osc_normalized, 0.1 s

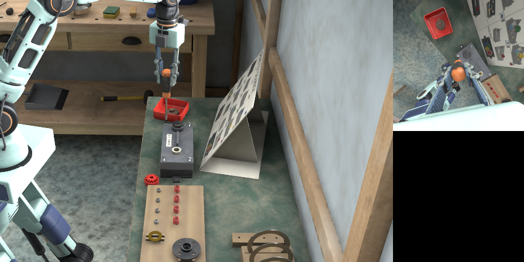R 403 389 250, -1 -1 -100, 99 -15 -1, 32. Base. Camera 799 -1054 1051, -16 81 -56, 98 22 3

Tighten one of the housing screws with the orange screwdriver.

[0.007, -0.001, -0.002, 0.007, 0.007, 0.341, 0.67, 0.000, 0.000, 0.000]
